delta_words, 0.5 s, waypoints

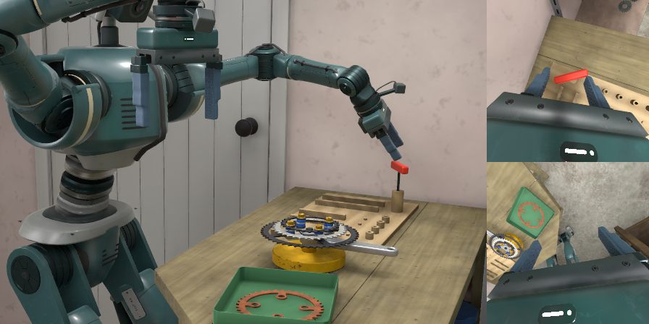R -91 133 996, 0 100 1, -74 0 -67, 110. L 390 312 1741, 57 81 9, -25 28 -93, 66. Base. Camera 1339, 0 20 98, 100 -1 0

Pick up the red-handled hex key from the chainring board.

R right 0 L right 7 down 4 tipaway 13 cw 39 tipleft 26 close 16 B500500500
